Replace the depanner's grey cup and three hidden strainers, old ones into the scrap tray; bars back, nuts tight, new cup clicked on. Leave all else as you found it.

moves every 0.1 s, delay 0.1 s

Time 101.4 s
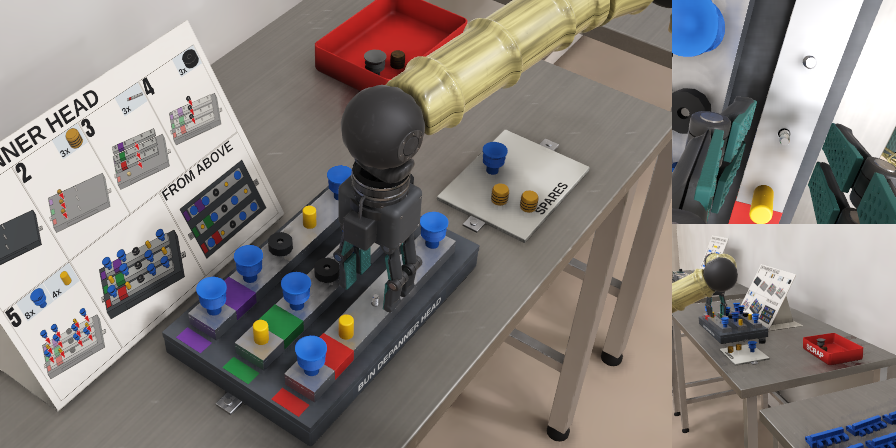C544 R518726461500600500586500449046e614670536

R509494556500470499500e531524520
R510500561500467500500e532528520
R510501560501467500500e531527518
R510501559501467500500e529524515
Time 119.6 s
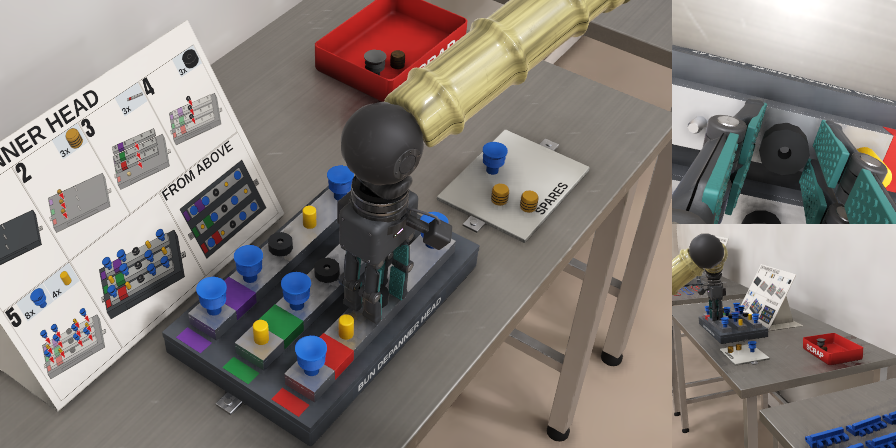C544 R518738457500600500455500411037e613654526

R500501500500447499500e495522513
R500500500500448500500
R500500499500448500500e496518509
R501500499501447500500
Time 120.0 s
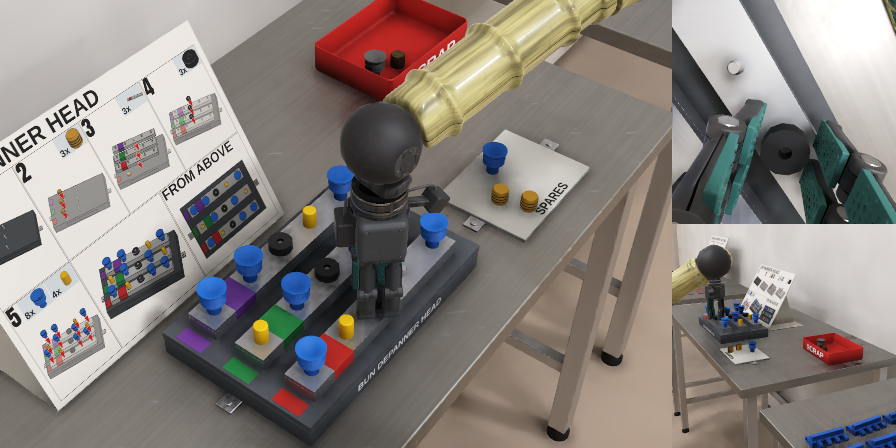C544 R517738457500600500532500405037e612663531

R500500500500447500500e495518509
R500499500500447500500
R500500500500447500500e495517507
R500501500500448500500
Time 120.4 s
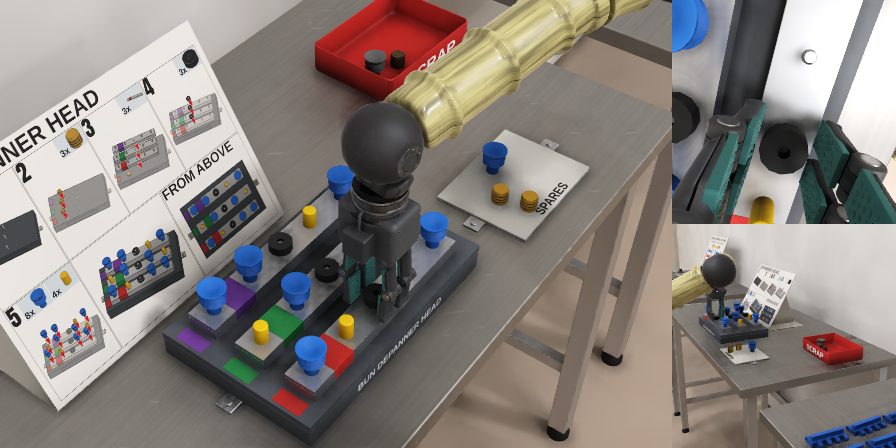C544 R518738457500600500590500457037e610670534

R500501500500448499500e496516506
R500500500500447499500
R499500499500447500500e496514505
R500499499500447500500e495515505
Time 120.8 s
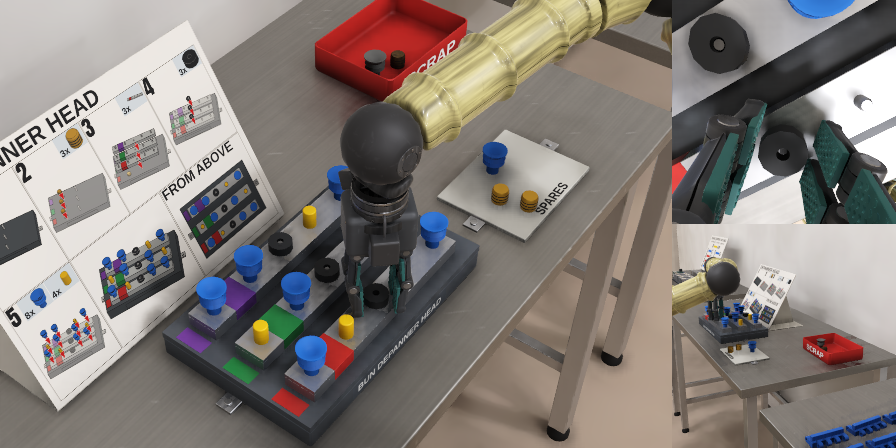C544 R517738457500600500590500543037e608676537

R501500499500448500500
R500500500500447500500e497513504
R500500500500447500500
R500500500500447500500e496514504
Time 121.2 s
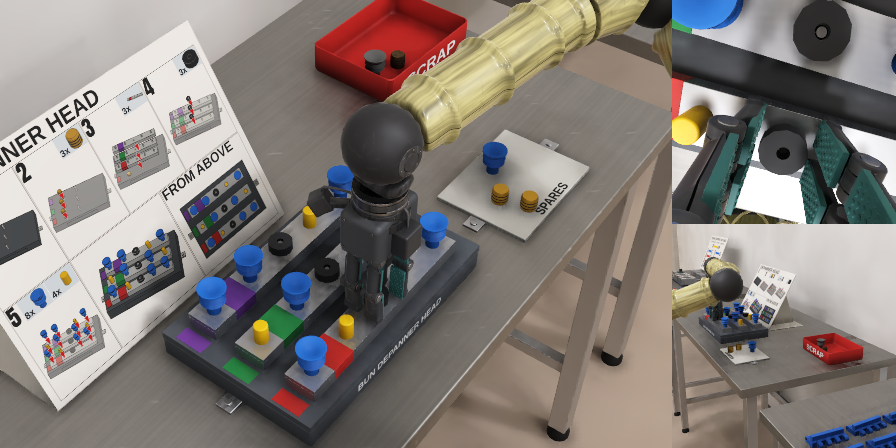C544 R518738457500600500533500594037e607682539

R500500500500457500500
R500501499500478500500
R500500499500494500480
hold
